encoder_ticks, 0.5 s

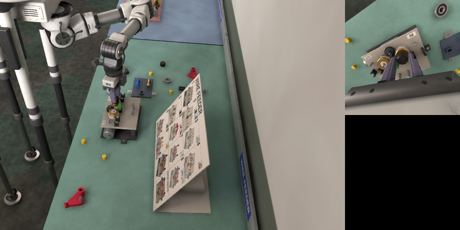R joints -28 99 79 134 76 92 86, 499 -214 110, 1 1 -100, 23 97 1, 30. Torso joints 573. Base. Camera 712 -1241 1016, 1 72 -69, 100 4 7
1724,3173,2949,3574,2916,3096,3031,30,573,0,0,2048

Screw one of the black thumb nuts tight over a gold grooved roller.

1705,3265,2978,3577,2876,3007,2332,30,572,0,0,2048
